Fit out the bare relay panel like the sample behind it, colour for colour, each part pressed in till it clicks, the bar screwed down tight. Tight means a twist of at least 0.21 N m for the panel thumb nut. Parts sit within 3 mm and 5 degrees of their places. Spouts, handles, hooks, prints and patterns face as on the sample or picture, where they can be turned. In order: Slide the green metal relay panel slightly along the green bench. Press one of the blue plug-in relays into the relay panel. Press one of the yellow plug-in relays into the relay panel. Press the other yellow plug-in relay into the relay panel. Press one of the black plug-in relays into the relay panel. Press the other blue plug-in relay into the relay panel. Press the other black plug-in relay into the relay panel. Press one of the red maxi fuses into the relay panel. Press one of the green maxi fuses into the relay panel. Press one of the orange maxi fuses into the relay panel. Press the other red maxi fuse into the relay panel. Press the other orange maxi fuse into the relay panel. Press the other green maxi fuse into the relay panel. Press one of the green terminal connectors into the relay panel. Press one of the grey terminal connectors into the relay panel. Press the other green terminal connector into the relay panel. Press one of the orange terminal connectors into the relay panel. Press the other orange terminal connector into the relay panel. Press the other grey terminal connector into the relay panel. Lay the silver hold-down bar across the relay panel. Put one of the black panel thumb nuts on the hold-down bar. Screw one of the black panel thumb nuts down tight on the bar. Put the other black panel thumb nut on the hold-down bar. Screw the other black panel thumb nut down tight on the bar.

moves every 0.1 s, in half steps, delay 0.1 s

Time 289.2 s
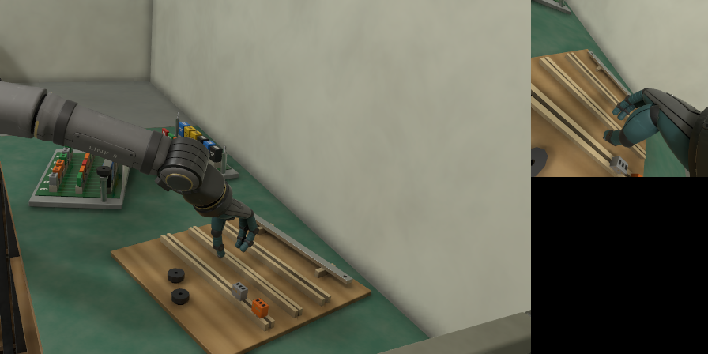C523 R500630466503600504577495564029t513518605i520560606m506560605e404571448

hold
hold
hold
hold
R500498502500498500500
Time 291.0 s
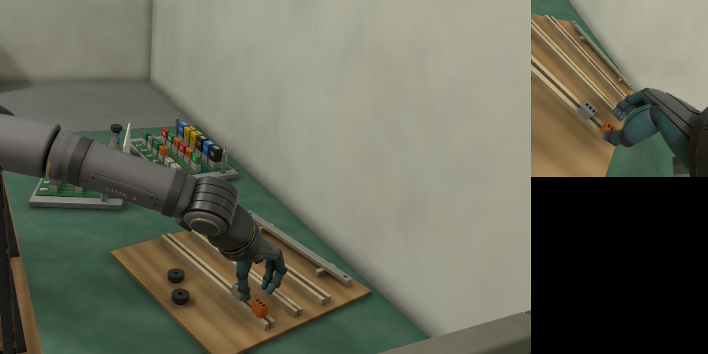C523 R513632442503600504577495564029t513518605i520560606m506560605e416572426

hold
hold
hold
hold
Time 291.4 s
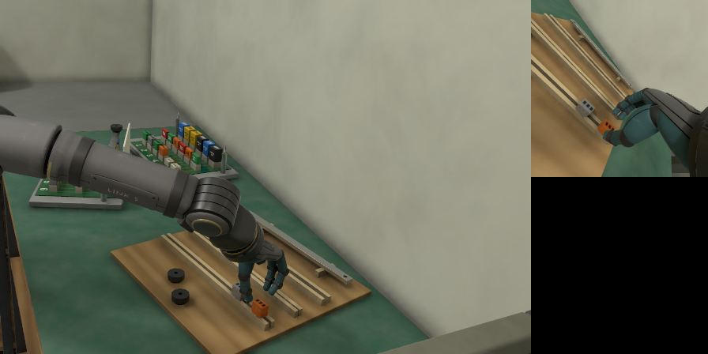C523 R512631442504600504576495564029t513518605i520560606m506560605e416572426

hold
hold
R502512502
R506526501500502500500
R506534501
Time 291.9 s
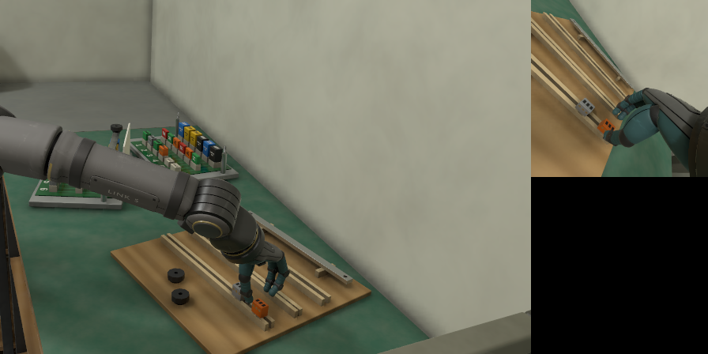C523 R513633442504600504577495564029t513518605i520560606m506560605e416573426

R502530500
R500518500
hold
R500502500
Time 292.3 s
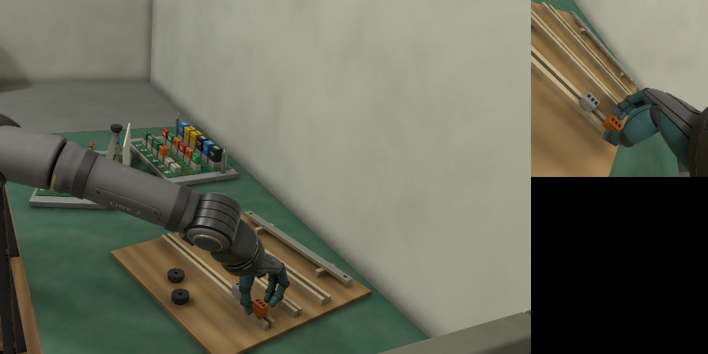C523 R513637442504600504577495564029t513518605i520560606m506560605e417575426

Rt500504500i500495500m499498501
Rt500506500i500493500m499496501
Ri500493499m500495500
Rt500505500i500493500m500494500
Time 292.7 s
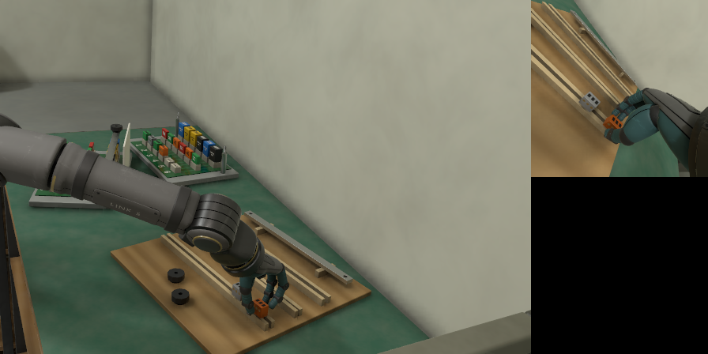C523 R513637442504600504577495564020t513523605i520554606m505557606e417575426

Rt500505500i500494500m500494500
Rt499505500i500495500m500495500
Rt499501500i500498500m500494500
Rt500502499i500497499m500499499
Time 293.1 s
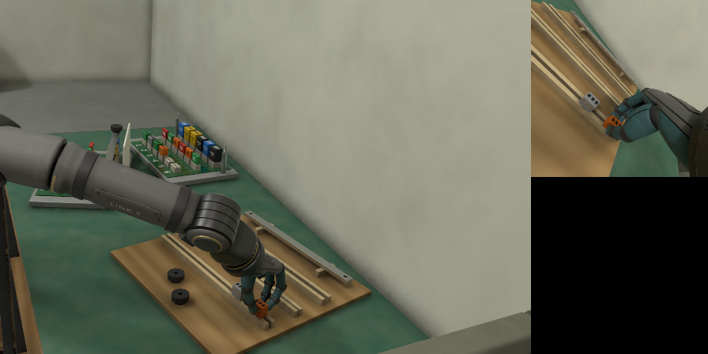C523 R513637442504600504577495564012t513526605i520550606m506551606e417575426

Rt501507497i499495498m500498498
Rt501512497i499493498m500496498
Rt501513496i499493498m500495498
hold
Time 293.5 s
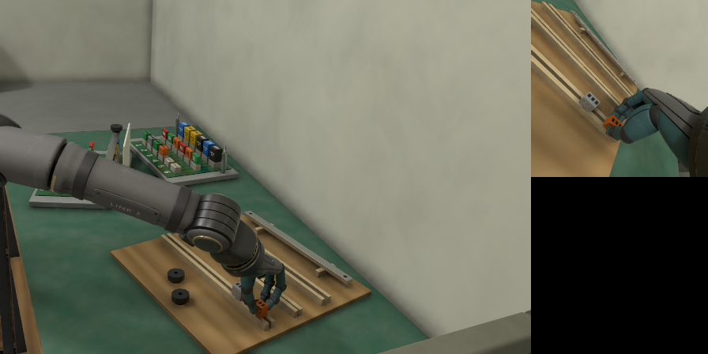C523 R513637442504600504577495564011t513527604i520550606m506551605e417575426

Rm499495498
hold
hold
R499470504
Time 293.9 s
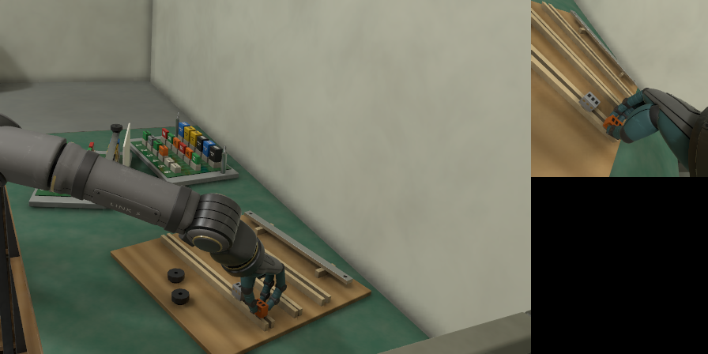C523 R513637442504600504577495564011t513527604i521550606m505551605e417575426

R496442513
R484424542
R470432575500502500500
R459454604
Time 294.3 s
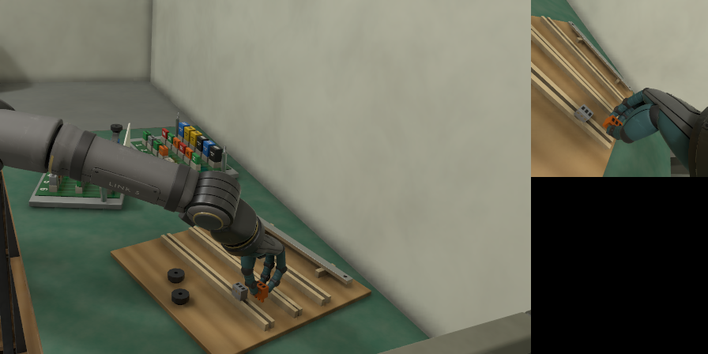C523 R511627448504600503577495563011t513527604i521550606m505551605e414566427

R452476619500502500500
R451490626500502500500
R449496626
R449498628500502500500
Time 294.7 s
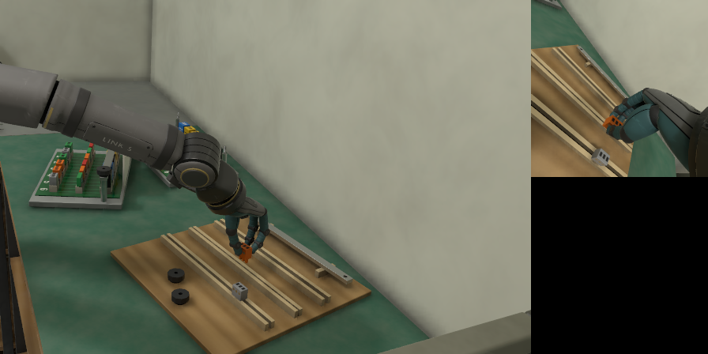C523 R503624468504600503578495562011t513527604i521550606m505551605e409554433

R451500627500504500500
R451500627
R451500626502504502500
R449498626
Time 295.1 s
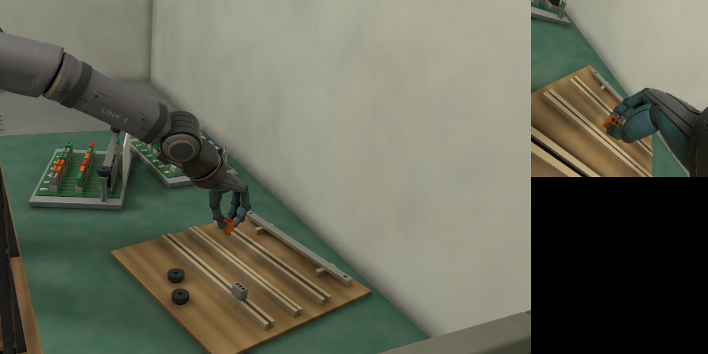C523 R494624490504600503579495561011t513527604i521550606m505551605e407547444

R449498626500504500500
R451498626t502511497i498492497
R451498626500504500500
R451500626500504500500
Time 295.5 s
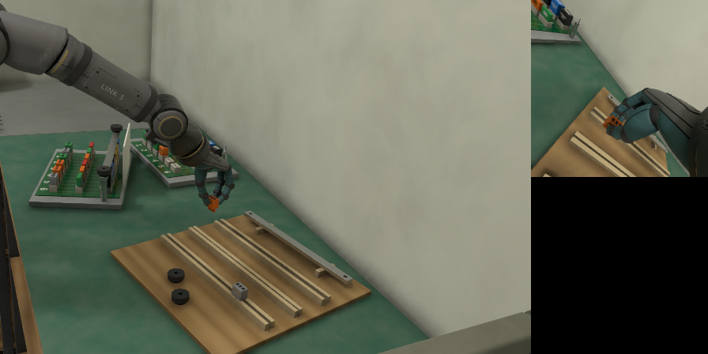C523 R485624512504600503581495559011t513527605i520549606m505551605e403543458

R451500626500504500500
R449498628500504500500
R451498626
R449498626500504500500
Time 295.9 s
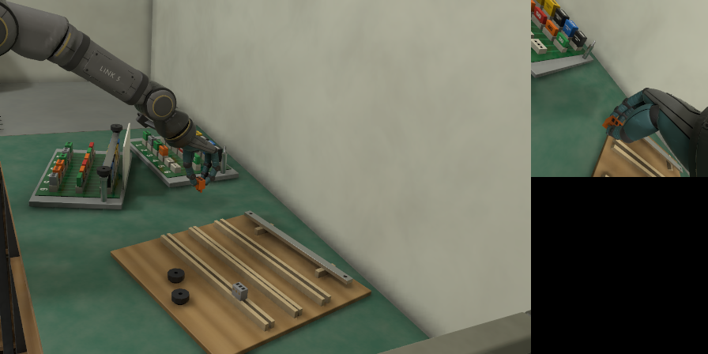C523 R477624533504600503582495557011t513527605i520549606m505550605e399543473

R449500626
R449498628500504498500
R451500627
R451498626
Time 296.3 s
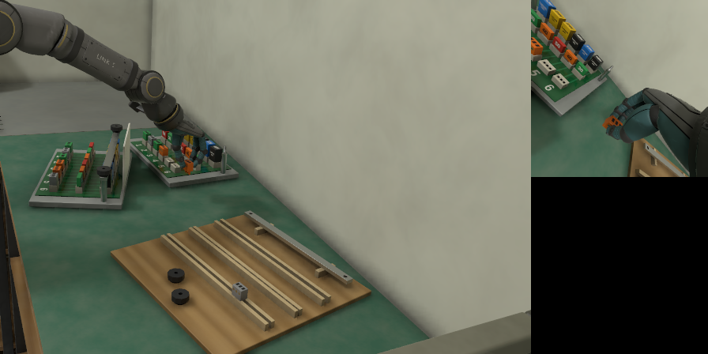C523 R468624555504600503583495555011t513527605i520549606m505550605e394548487

R451500626502502500500
R450502624
R450506622500504500500
R457516606
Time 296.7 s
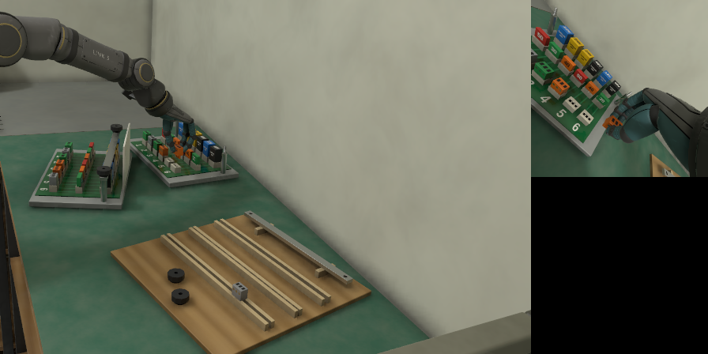C523 R460624577504600503584495554011t513527605i520549606m505550605e390558499

R466524586
R481522550
R492512522502500500500
R499502504
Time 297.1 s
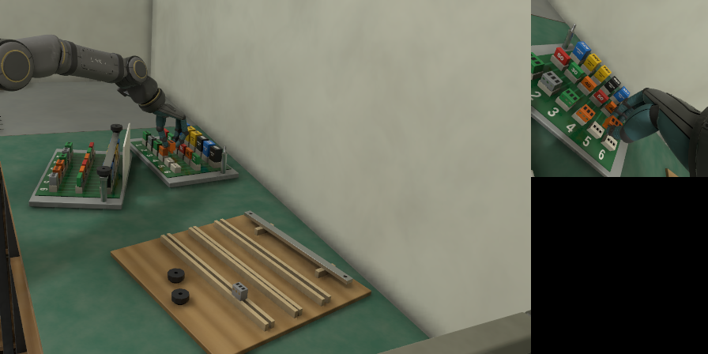C523 R455628588504600502584495553011t513527605i520549606m505550605e390569506

hold
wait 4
R501498496
hold
hold
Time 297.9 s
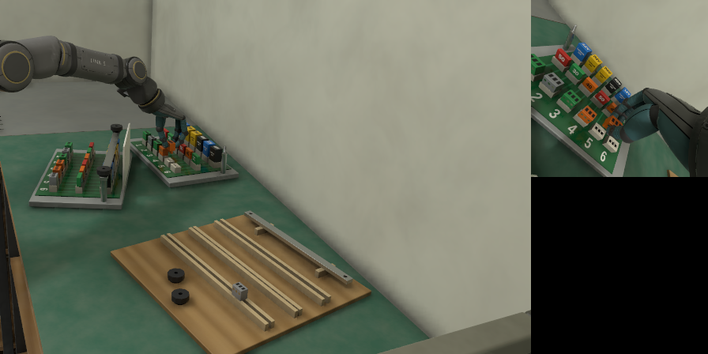C523 R455628588504600503584495553011t513527605i520549606m505550605e390568506

R502498498
hold
hold
R500512500498510500500
R498526502496518503500
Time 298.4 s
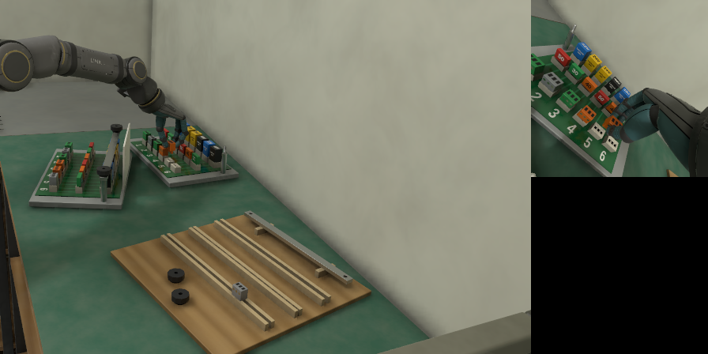C523 R455628588504600503585495552011t513527605i520549606m505550605e390569506

R496536503
R500532500498510500500
R500520498
hold
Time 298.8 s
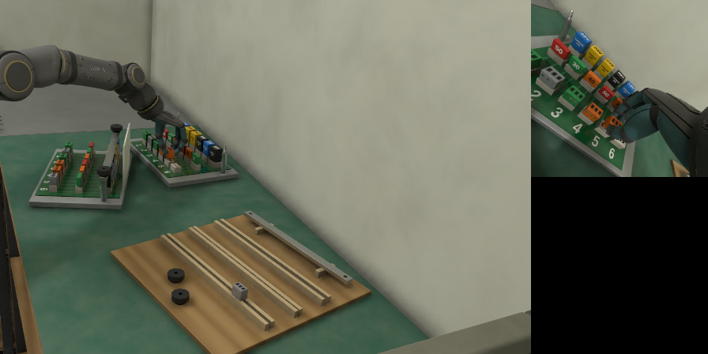C523 R455633588504600501589496546010t513527605i520549606m505550605e389574508

hold
hold
R502508498t504520493i498489496m500492497
R502514498t505530486i497484493m499487493
R502522498t506533483i497483492m499486492
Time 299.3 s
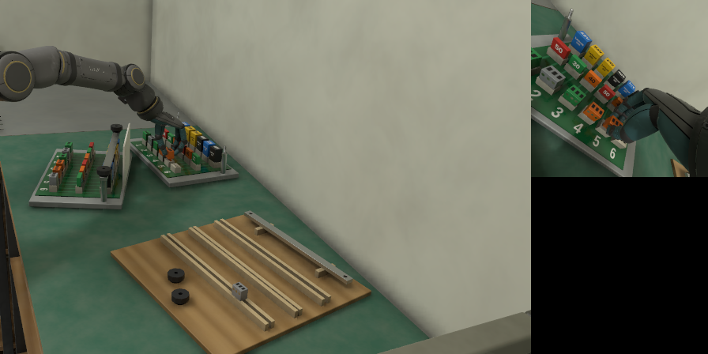C523 R455633588504600501589496546010t513527605i520549606m505550605e389574508

R502528498i496482492m499485493
R502532498
R502534498m499487494
hold
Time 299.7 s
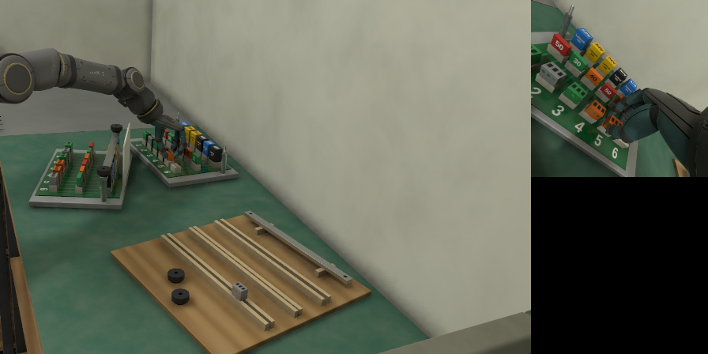C523 R455635588504600501589496546009t514527604i525547605m505549605e389575508

R498528498t503533484i492486494m499486493
hold
R500528498
hold
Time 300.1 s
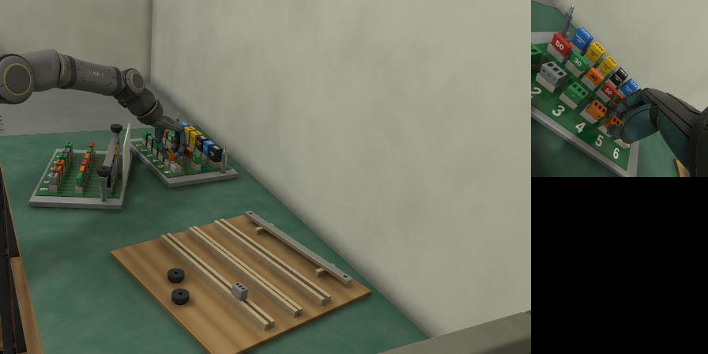C523 R455636588504600502589495546009t512527604i522548605m503550605e389575508

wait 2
R501516496
R501506496
R501498496
R501494496t504525489i495488495m501489494
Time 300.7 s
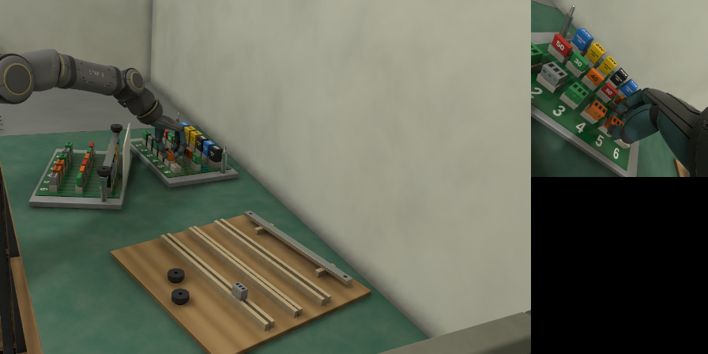C523 R455635588504600501589496546009t512528604i522548605m503550605e389575508

Rt501509497i498496498m501496498
R502498498t500499500i501500500m500500499
Rt500499500i501501500m499501500
R501492496t500498500i501501500m499501500
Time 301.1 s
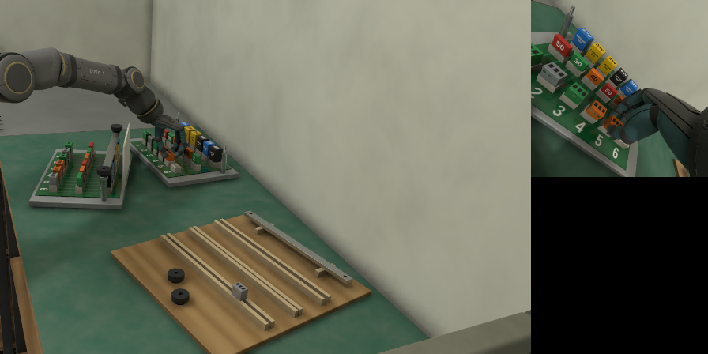C523 R455635588504600501589496546012t512526604i522550606m503551605e389575508

R503464493t500498500i500502500m499502500
R505436485t500495500i500507500m500505500
R516418456500498502500t500493500i499510500m501509500
R526422424500496502500t501495500i498508500m502507500
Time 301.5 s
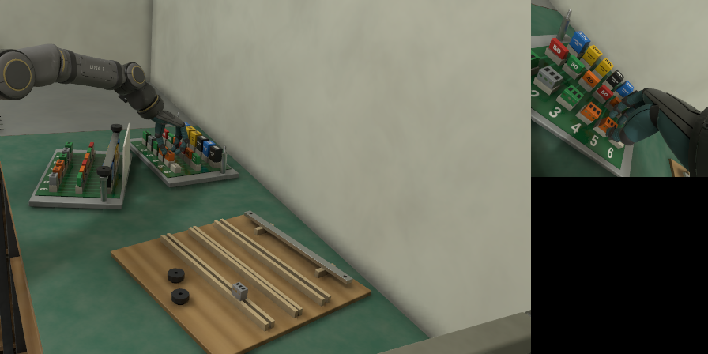C523 R455629587504600501589496546020t512522604i522554606m503555605e389569506

R538444393m502503500
R543468376500494500500
R548488369m501500500
R548496367498494502500
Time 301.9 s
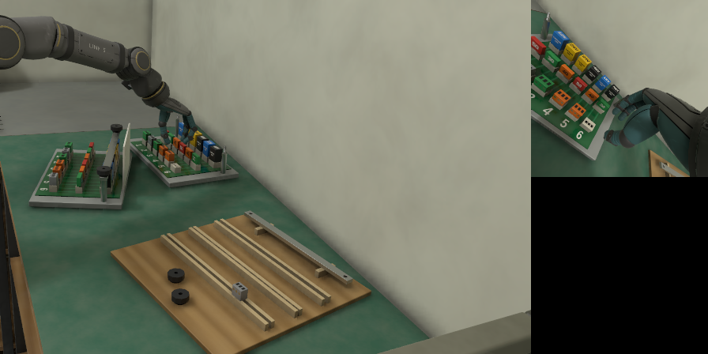C523 R462620570503600501587497548029t513519604i520560606m505560605e389551495

R548500367498494502500
R548500367498494502500
R548500367500494502500
R548500367500494502500
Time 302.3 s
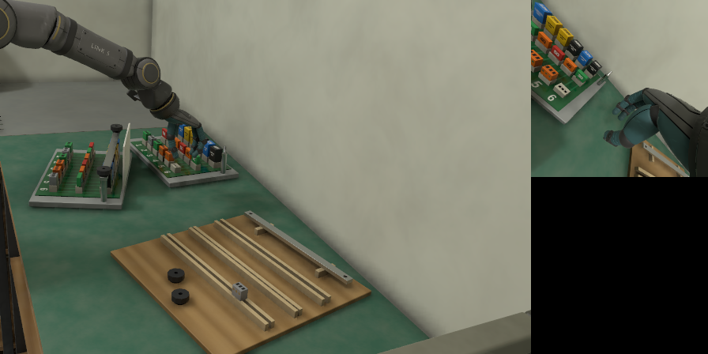C523 R470620547503600501586497551029t513518604i520560606m505560605e393543482

R550500366500494502500
R550500366498492500500
R550500366498492502500
R548500369498492502500
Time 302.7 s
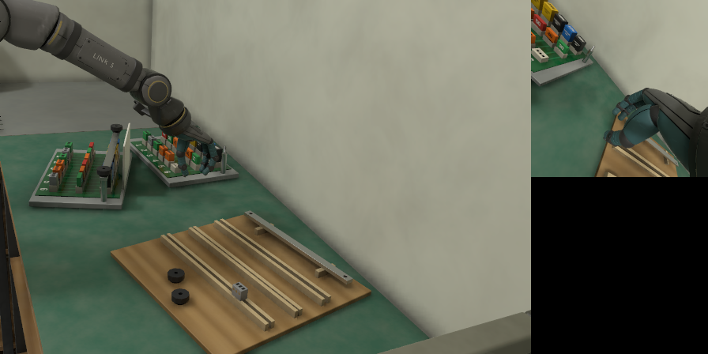C523 R478620524502600501584498555029t513518604i520560606m505560605e397540467

R548502369500494502500e528506411
R548502367500494502500
R550500366500494500500
R550498366500494500500
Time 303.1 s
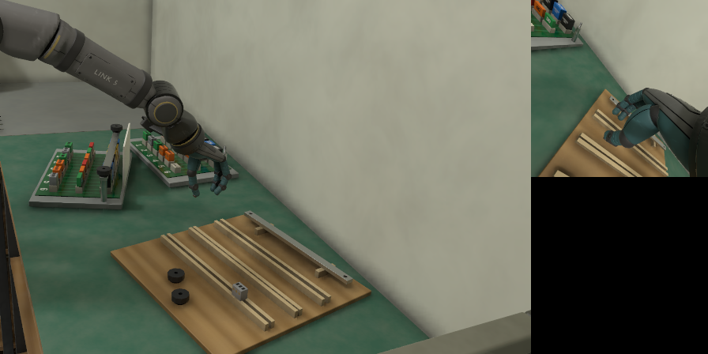C523 R486620502501600501581499558029t513518604i520560606m505560605e402542453

R548500367498494500500
R548500367498494502500
R548502367498494502500
R548506369500494502500
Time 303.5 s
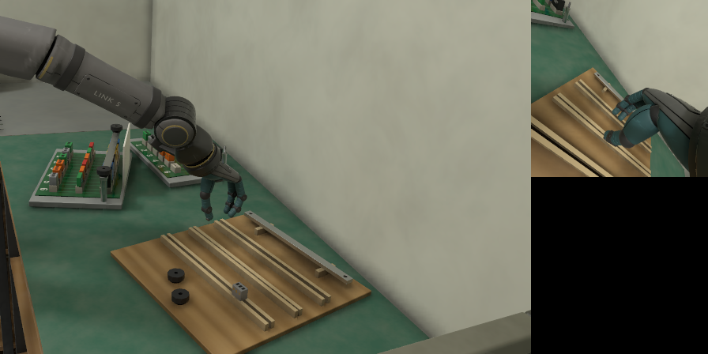C523 R494620480500600500579500561029t513518604i520560606m505560605e405546441

R546518371
R544534380500496500500
R535556408
R523568439
